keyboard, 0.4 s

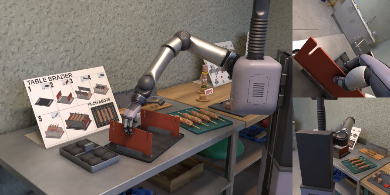R -52 544 1267, -9 100 1, -54 -4 -84, 0, tips 12 33 104, 19 42 105, 5 43 105, -9 36 47. Base. Camera 641, 1 30 95, 100 -2 0

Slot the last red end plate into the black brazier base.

> d1 f8 s1
